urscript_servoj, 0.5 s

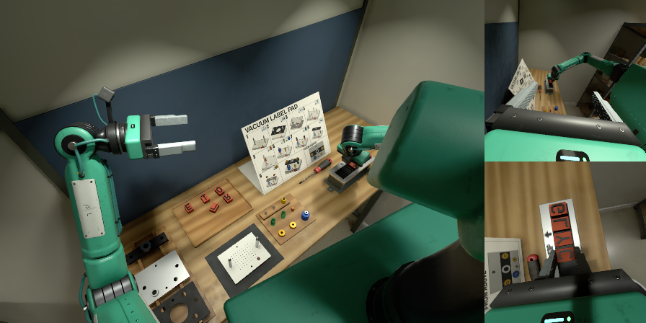R joints 74 73 -100 108 -126 82 123, 501 -525 949, 8 -44 -89, -98 -19 1, 35. L joints 46 20 -7 109 -70 89 -21, 516 105 1344, -13 -98 -16, -98 11 14, 110. Torso joints 756. Camera 78 161 1696, 62 -27 -73, -43 -90 -2
servoj([1.2979, 1.2752, -1.7377, 1.8847, -2.2053, 1.4301, 2.1407]) # right
rq_move(174) # right
servoj([0.7982, 0.3521, -0.1246, 1.9075, -1.2298, 1.5483, -0.3690]) # left
rq_move(0) # left
set_torso([0.756])

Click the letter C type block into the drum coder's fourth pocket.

servoj([1.2971, 1.2777, -1.7364, 1.8869, -2.2060, 1.4311, 2.1395]) # right
rq_move(148) # right
servoj([0.7992, 0.3522, -0.1242, 1.9074, -1.2292, 1.5485, -0.3681]) # left
